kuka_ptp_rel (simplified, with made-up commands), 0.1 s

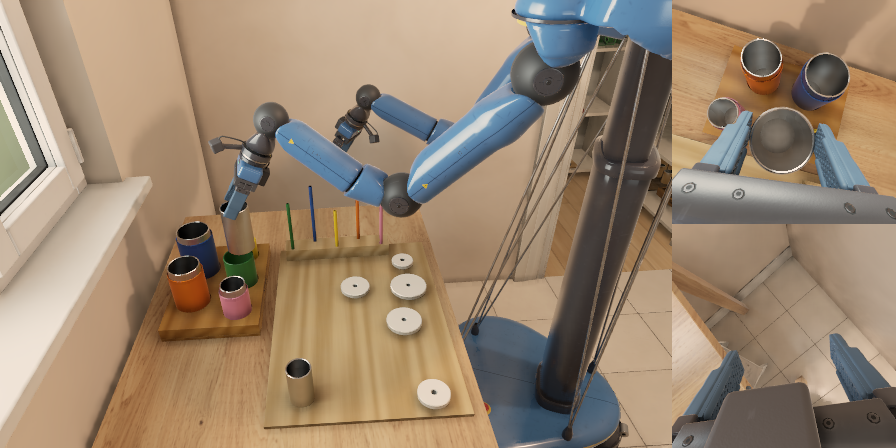R joints 0 21 93 0 -85 8, 660 -215 884, 49 0 -87, -12 -99 -6, 94. L joints 9 37 90 -11 -98 -163, 697 352 1009, 44 26 -86, 50 -86 0, 65. Torso joints 644. Base. Camera 95 1162 1587, 33 -77 -55, -93 -36 -5

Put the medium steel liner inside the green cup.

L: PTP_REL {A1 0.03, A2 0.37, A3 -1.32, A4 -0.24, A5 0.54, A6 0.46}
L: GRIP(55.1)
